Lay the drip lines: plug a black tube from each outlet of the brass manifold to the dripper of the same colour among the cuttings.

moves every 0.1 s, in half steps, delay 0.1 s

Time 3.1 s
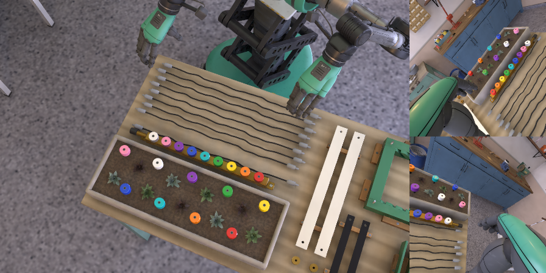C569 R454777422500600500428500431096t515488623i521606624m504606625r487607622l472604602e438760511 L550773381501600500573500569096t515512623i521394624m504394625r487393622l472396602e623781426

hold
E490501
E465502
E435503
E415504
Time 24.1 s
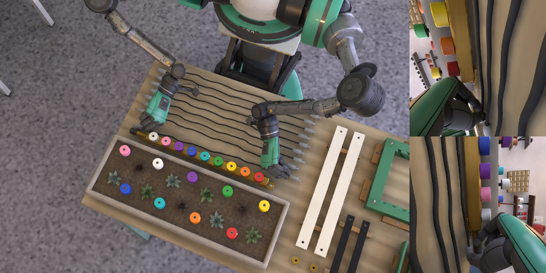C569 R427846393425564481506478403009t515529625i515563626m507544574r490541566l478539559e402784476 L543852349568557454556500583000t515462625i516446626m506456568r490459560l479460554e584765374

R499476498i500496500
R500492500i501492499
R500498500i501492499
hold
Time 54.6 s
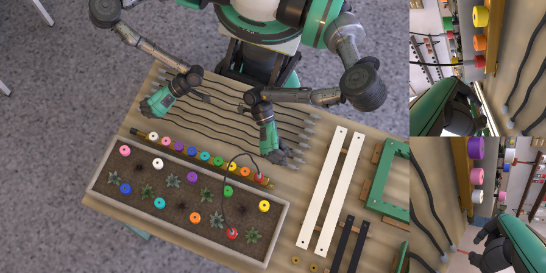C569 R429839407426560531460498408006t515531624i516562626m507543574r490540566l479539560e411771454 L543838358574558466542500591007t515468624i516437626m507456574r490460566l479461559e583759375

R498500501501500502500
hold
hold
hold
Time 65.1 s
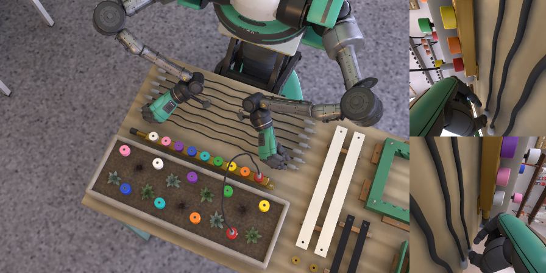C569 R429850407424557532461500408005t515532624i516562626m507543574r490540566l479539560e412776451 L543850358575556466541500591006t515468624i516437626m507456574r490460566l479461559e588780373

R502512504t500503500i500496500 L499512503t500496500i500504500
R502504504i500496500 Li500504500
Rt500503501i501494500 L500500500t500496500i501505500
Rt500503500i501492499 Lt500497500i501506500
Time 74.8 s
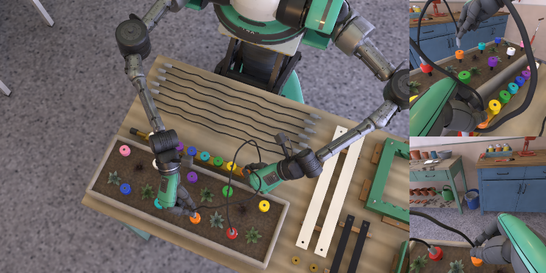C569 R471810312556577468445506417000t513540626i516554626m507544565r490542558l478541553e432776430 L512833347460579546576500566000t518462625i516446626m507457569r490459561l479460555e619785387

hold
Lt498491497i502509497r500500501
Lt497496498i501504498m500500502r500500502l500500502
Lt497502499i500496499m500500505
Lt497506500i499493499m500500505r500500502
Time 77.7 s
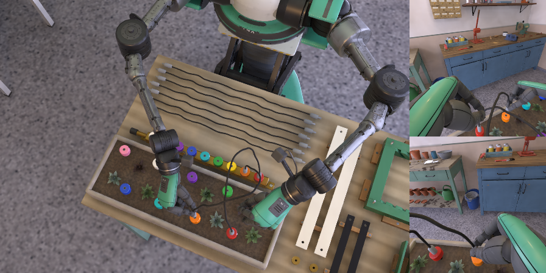C569 R471810312556577468445506417000t513540626i516554626m507544565r490542558l478541553e432776430 L505782306445581519551514585000t515459624i517448626m507456570r490460562l479461556e599769377

L436502450493484503500e432488489
L455502467494488501500e452490495
L474500481494492501500i500504499e472496497
L490502491496496502500t500496499
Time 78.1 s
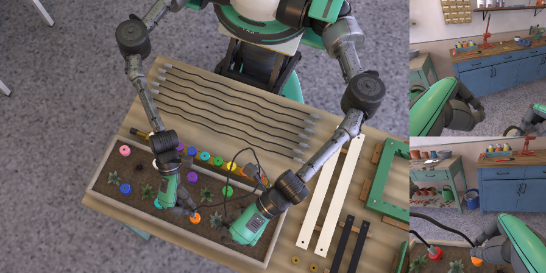C569 R471810312556577468445506417000t513540626i516554626m507544565r490542558l478541553e432776430 L491782295442581509541519589000t515459624i517449626m507456569r490459561l479460555e584767374

hold
L502500499i501503499
hold
hold
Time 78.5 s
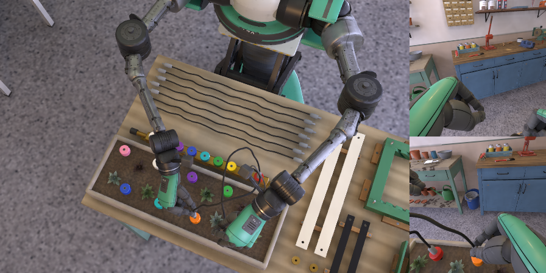C569 R471810312556577468445506417000t513540626i516554626m507544565r490542558l478541553e432776430 L490782293441580507540521589000t515460625i517449625m507457569r490459561l479460555e583767374

Lt500497499i500500499m500500501r500500501l500500501
Lm500500502r500500502l500500502
Li500499500m500500503r500500503l500500502
R501502502 Lm500500503l501500502
R503506503500500496500 Lr500500502
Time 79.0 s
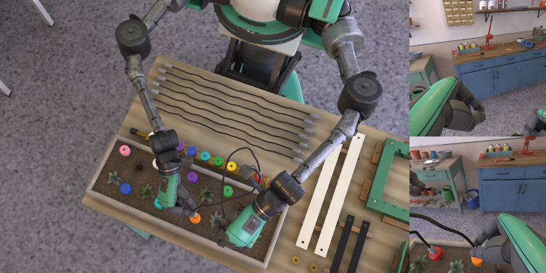C569 R471810312556577468445506417000t513540626i516554626m507544565r490542558l478541553e432776430 L490782293441580507539521589000t514461625i517450625m507457571r490459563l478460557e583767374

R503510503501498493500 Ll500501501
R501512502 Lt500497499m500500501
R497510499 Ll500500501
R497508499
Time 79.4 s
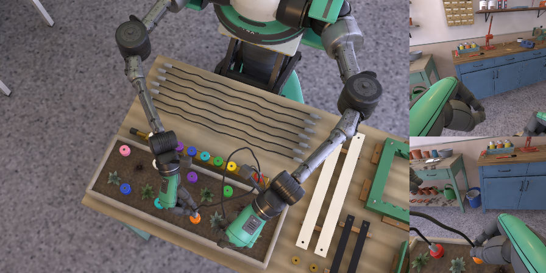C569 R471812313558575469446508416000t513540626i516554626m507544565r490542558l478541553e432778430 L490782293441580507539521589000t514461625i517450625m507457573r490459565l478461558e583767374

R497510499
R497512499
R497518499502500499500
R497530497507500497500
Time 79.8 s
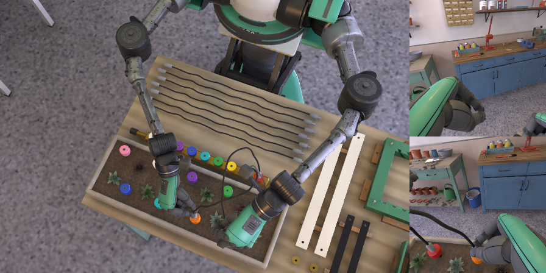C569 R471814312559575469446508416000t513540626i516554626m507544565r490542558l478541553e432779430 L490782293441580507539521589000t514461625i517450625m507457573r490459565l479461559e583767374

R497536497511500495500
R499532498m500500501r500500501
R500528500506500499500m500500502l500499501
Rr500499501
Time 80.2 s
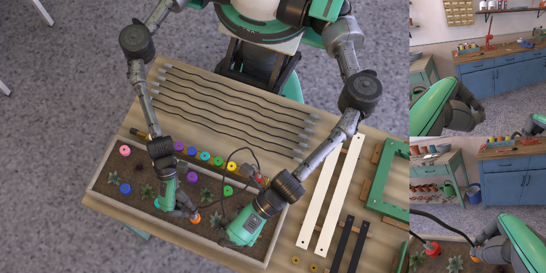C569 R470817312561574471446512417000t514540626i517554626m507544565r490542558l478541553e434781429 L490782294441580507539521589000t514461625i517450625m507457573r490459565l479461559e583767374

R500522500m500500502r500499501l500499501
Rr500499501l501500501
Rr500500501
Rm500500501
hold
R500526500
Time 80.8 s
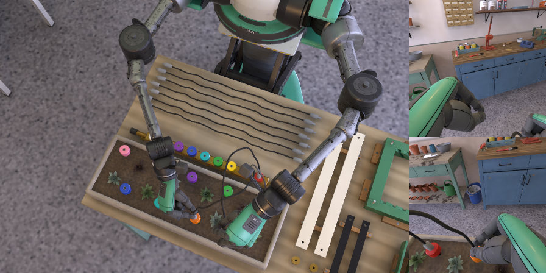C569 R470817312561574472446513417000t514540626i517554626m507544568r490541560l479540555e434781429 L490782294441580507539521589000t514461625i517450625m507457573r490459565l479461559e583767374

R499530498
R499532498
R500534500
R500536500 Li500498500
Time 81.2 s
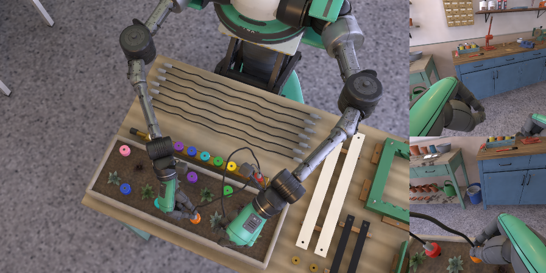C569 R470817312561574471446513417000t514540626i517553626m507544568r490541560l479540555e434781429 L490782294441580507539521589000t514461625i517450625m507457573r490459565l479461559e583767374

R500532500
R500516500
R500500500e502488499
R500498500
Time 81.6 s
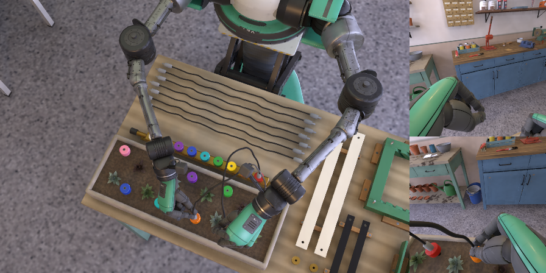C569 R470817312561574472446513417000t514540626i517553626m507544568r490541560l479540555e434781429 L490782294441580507539521589000t514461625i518450625m507457573r490459565l479461559e583767374

R500498500r500500501l500500501
hold
hold
Rr500500499l500500499
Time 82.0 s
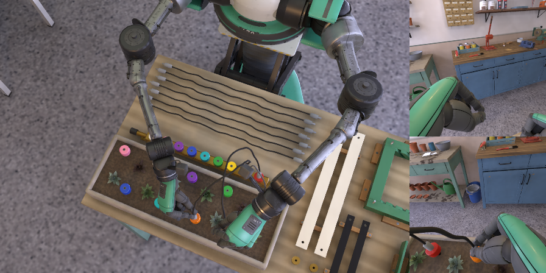C569 R470817312561575473446514417000t514540626i516553626m507544568r490541561l479540555e434780428 L490782293441580507539521589000t514461625i518450625m507457573r490459565l479461559e583767374

Rm500500498r499500498
R499500503l500500498
Rm500500498r500501498l500501498
R499500503m500500498
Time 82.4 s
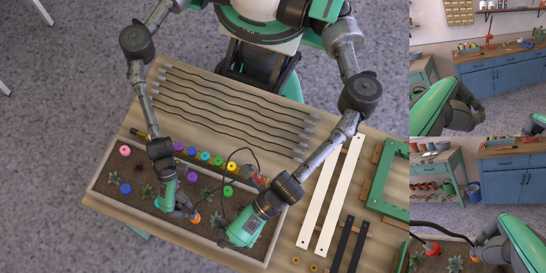C569 R470817312561575473446514417000t514540626i516553626m507544567r490541559l478540554e434780428 L490782293441580507539521589000t514461625i518450625m507457573r490459565l479461559e583767374

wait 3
Rm500500501
Rr500499501l501499501
Rm500500502
Rr500499501l501499502
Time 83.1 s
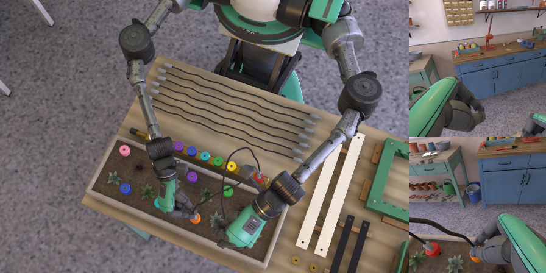C569 R470817312561575473446514417000t514540626i516553626m507544567r490541559l479540554e434780429 L490782293441580507539521589000t514461625i518450625m507457573r490459565l479461559e583767374

Rm500500502r500500501
Rl500500501
Rr500500501
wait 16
Li500498500
Rt502511497i502488496m500500501l500500501
Rt502505498i501494498m500499503r500500502l500500502
Rt501497498i499503499m500499505r500499504
Rt501493498i498510500m500500505r500499505l500500502
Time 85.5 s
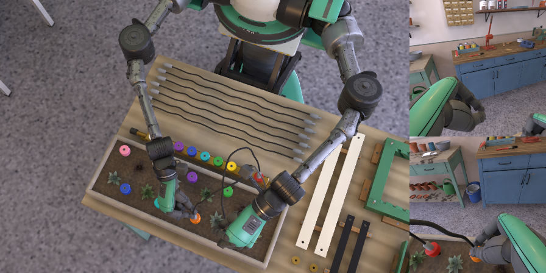C569 R470817312561575473446514417000t514539626i517553626m507544569r490541561l478540556e434780429 L490782293441580507539521589000t514461625i518450625m507457573r490459565l479461559e583767374

Rt502493499i499509499r500499503l500500502
Ri499507499
Rt500498500i500502499l501499502
Ri500499500
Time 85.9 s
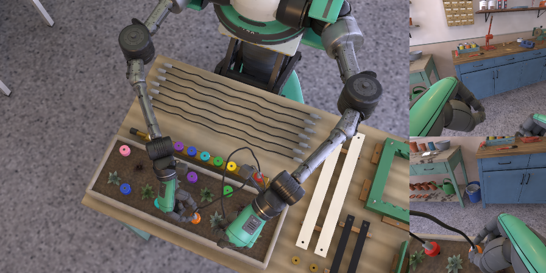C569 R470817312561575473446514417006t515532624i515562625m507544574r491540566l478540558e434780429 L490782293441580507540521589000t514461625i518450625m507457573r490459565l479461559e583767374

R498494501 L503498503
R491486504 L508496508497500497500
R483472510 L518494516493498494500
R472452515 L531492530491498489500
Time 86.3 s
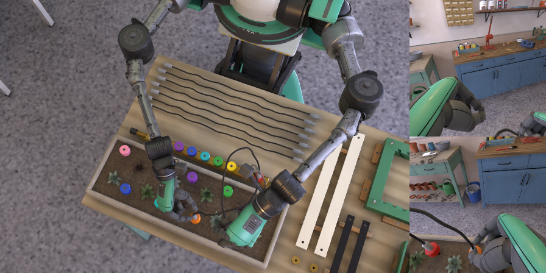C569 R469816312561575473446514417006t515532624i516561625m507544574r491540566l479539560e433779429 L491782294442581506540521589000t514461625i518450625m507457573r490459565l479461559e584766374

R465432520502500504500t500504500i500497500 L543492542487496486500
R462416523502500505500i500496500 L551496552486496482500
R465406524503498507500t500504500i500496500e488452516 L555502559484496479500t500497498
R468404527505498511500t500504500i501496500e494444516 L553510562485494476500
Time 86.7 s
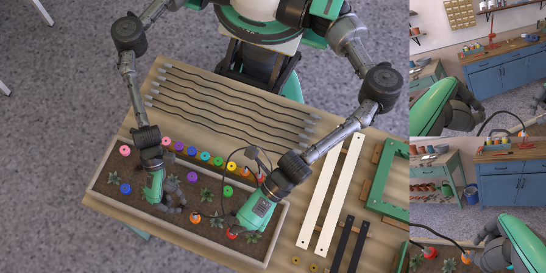C569 R462802316559576473445513417002t515535624i516559625m507544574r491540566l479539560e429774433 L500781302450586497539526588000t514461625i518450625m507457573r490459565l479461559e598763378

R470414535506498513500t500504500i501496500 L552516562487494475500
R471436548505498517500t500504500i501496500 L550516563487494475500t500495498i500500499m500500498r500500499l500500498
R472462565506500524500t500504500i500496500 L550518563487494475500m500500497r500500497
R470486581506500528500t500504500i500497500 L549518561487494475500l500500497e543500529
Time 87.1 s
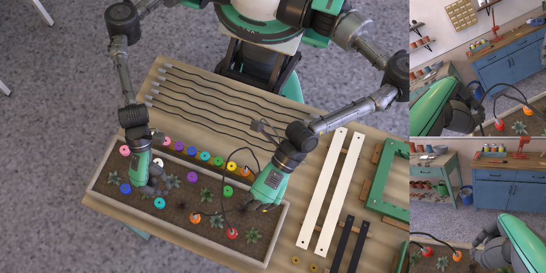C569 R455785324552583477445511417000t515539624i517554625m507544574r491540566l479539560e426764437 L512784315466593485540529587000t514461624i518450625m507457573r490459565l479461558e611761384

R471504594506498533500t500504499i500495499 L549516561487492475500m500500497r500500497e539498529
R472514600506498534500t501510496i502489496m500500497r500501498l500500498 L550516563487492475500l501499499
R473514602506498534500t500506498i501493498r500500497 L550518563487494475500r500499499l501499499
R473518602506498534500i501495498m500500497l500500497e464490571 L550520563489494474500
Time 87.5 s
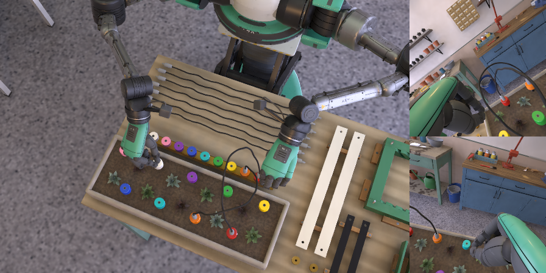C569 R448784343531593480444501417000t515541624i517552626m507544574r491540565l479539559e415759451 L523788328483595473540532586000t514461624i518451625m507457569r490459561l479460556e621762391

R472518600506500534500m500500497r500500497e469488573 L549520561489492474500
R470518601508500534500m500500497l500501498 L548520560489492474500
R470518601508498534500t500503499i500501500m500500499r499501499l500501500 L544524555491492474500
R473518602509498535500t500503499m500500502r499500502l500500501 L535532546492494473500i500499500
